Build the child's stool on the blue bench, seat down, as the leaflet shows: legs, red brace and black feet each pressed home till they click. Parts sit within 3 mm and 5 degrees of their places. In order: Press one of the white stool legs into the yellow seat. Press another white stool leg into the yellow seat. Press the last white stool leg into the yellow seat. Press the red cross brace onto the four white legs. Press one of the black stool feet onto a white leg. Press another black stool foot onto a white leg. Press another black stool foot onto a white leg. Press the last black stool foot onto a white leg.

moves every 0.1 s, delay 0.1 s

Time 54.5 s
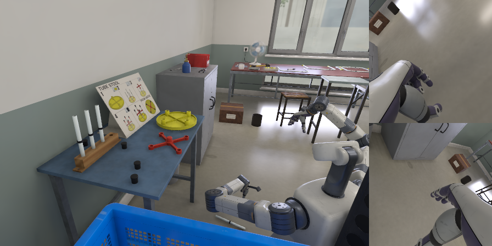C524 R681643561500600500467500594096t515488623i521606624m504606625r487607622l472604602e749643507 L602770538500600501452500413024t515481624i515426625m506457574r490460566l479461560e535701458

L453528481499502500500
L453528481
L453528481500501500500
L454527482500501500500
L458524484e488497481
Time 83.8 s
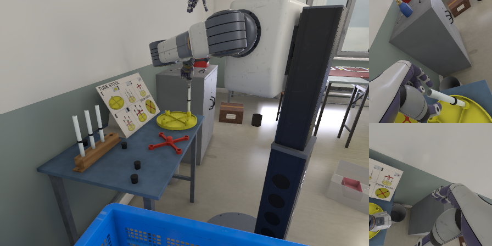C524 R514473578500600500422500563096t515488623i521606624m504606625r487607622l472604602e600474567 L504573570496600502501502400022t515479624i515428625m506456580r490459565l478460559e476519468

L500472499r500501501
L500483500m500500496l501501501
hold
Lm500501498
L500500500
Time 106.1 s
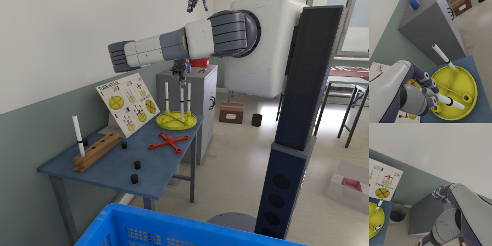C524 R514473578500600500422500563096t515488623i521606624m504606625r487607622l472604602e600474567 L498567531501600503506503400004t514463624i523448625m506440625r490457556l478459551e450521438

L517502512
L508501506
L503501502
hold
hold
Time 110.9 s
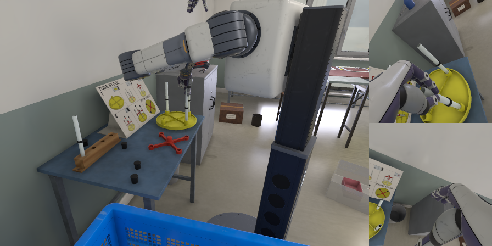C524 R514474578500600500422500563096t515488623i521606624m504606625r487607622l472604602e600474567 L502579535501600504506504400003t518463624i523449624m505441624r490457556l478459551e453528441

hold
hold
L500500499t498484493i499507497
Lt499493498i499503499m500505499
L500498499t500501500i500499500m500499500
L500495499499500500500t500503500i500497500m500497500
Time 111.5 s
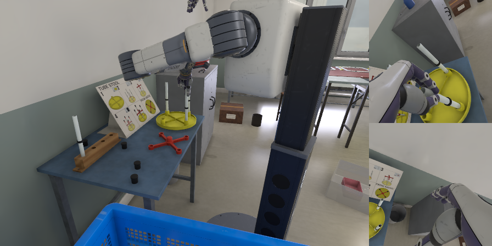C524 R514473578500600500422500563096t515488623i521606624m504606625r487607622l472604602e600474567 L502579535501600504506504400004t518463624i523449625m505440625r490457556l478459551e453528441

L500488500t500504500i500496500m500496500
L499480500t499513500i500484500m500488500r500501502l500502502
L495472497500499500500t498511500i502480500m501488500r500502506l500502505
L488467492500498500500i500486500m501495500r500501504l500501504
L474468483500496500500i500495500m501501500r500502504l501500503e483479479
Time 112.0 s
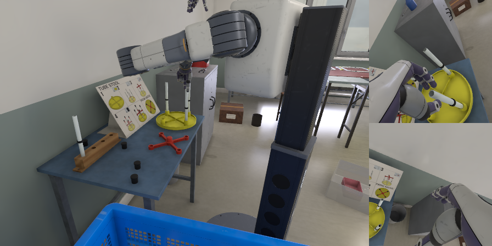C524 R514473578500600500422500563096t515488623i521606624m504606625r487607622l472604602e600474567 L500568533501600503507503400032t516475624i524429625m505427625r490459560l478460555e451523440

L461475474499494500500t499501500r500501505l501500504e479480467
L453484467499493500500
L452490463499492499500l500501503
L452496461499491500500r500500502l500500502
L454499461499491500500l500500501
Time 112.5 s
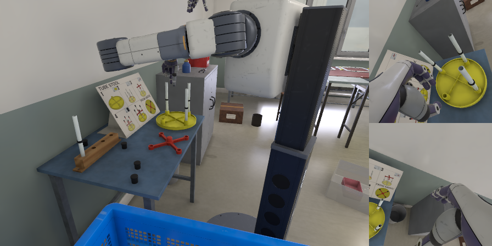C524 R514473577500600500422500563096t515488623i521606624m504606625r487607622l472604602e600474567 L478560518501600503519503402032t515477624i524429625m506430625r490460565l479461559e442517419

L455503460499491500500e491495449
L456504460499491500500e494494449
L455504459499490500500e497494449
L455504459499490500500
L455503460499490500500
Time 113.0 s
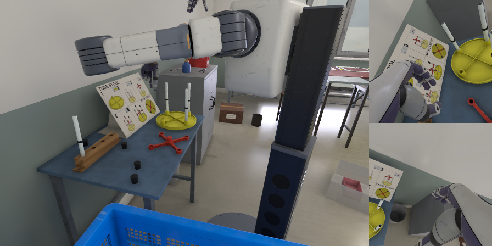C524 R514473577500600500422500563096t515488623i521606624m504606625r487607622l472604602e600474567 L456562497500600502535501406032t515477624i524429625m506430625r490460566l479461559e439515394

L455502461499491500500
L455502461499491500500
L455502460499490500500
L455503460499490500500e510492462
L455503460499491500500e511492464
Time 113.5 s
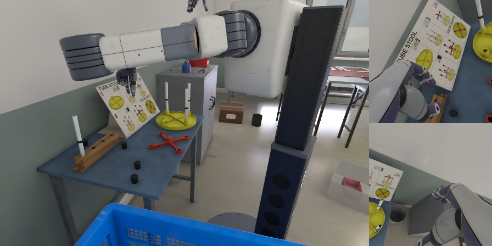C524 R514473578500600500422500563096t515488623i521606624m504606625r487607622l472604602e600474567 L434563478500600500550500413032t515477624i524429625m506430625r490460566l479461559e443512373

L455503460500492500500e512492467
L454504459500492500500
L454504459499492500500
L456505459499493500500
L456506459499494500500
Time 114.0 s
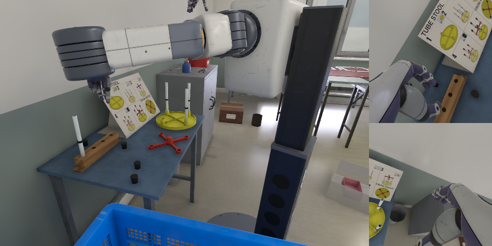C524 R514473577500600500422500563096t515488623i521606624m504606625r487607622l472604602e600474567 L411565457501600500561499421032t515477624i524429625m506430625r490460566l479461559e449510359

L457506459500495501500
L462507463
L468508467500498500500
L477507476
L485506484
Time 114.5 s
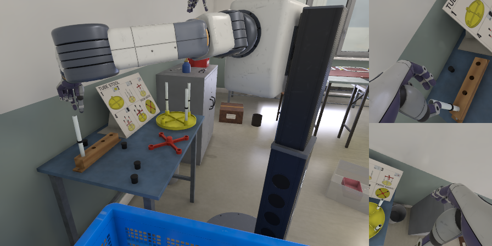C524 R514473577500600500422500563096t515488623i521606624m504606625r487607622l472604602e600474567 L394568440501600500565499424032t515477624i524429625m506430625r490460566l479461559e453509353

L492503492
hold
hold
hold
L501512500t500496500i500503500m500504500
L501523500
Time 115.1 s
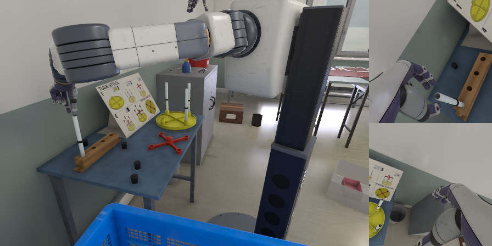C524 R514473578500600500422500563096t515488623i521606624m504606625r487607622l472604602e600474567 L392569438500600500565499424032t515476624i524429625m506430625r490460566l479461559e453509352

L501526500m500505500e497503505
L500519500t500497500i500503500m500505500
L500512500t499497500m500505500
L501507500i500503500m500505500
Lt500497500i500503500m500505500
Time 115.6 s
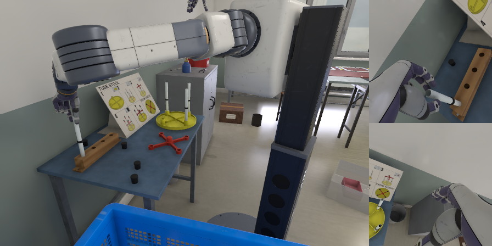C524 R514473578500600500422500563096t515488623i521606624m504606625r487607622l472604602e600474567 L392579438501600500565499424020t515471624i524434625m506438625r490460566l479461559e452511354

Lt500497500m500505500
Lt500497500i500503500m500505500
Lt500497500i500503500m500505500
Lt500501501i500503501m501500500
Lt500501500i500503500
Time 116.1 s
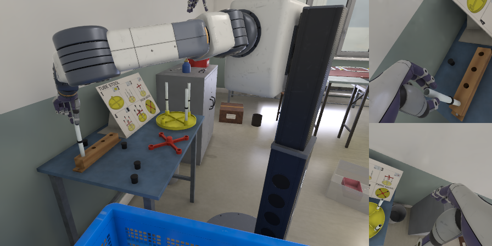C524 R514473578500600500422500563096t515488623i521606624m504606625r487607622l472604602e600474567 L392579438500600500565499424012t515468624i524439625m506444626r490460566l479461559e452511354

Li500504500
L500498500i500505500
L500492500
L500482500i500505500
L500472500t500493499i499502499m499503499
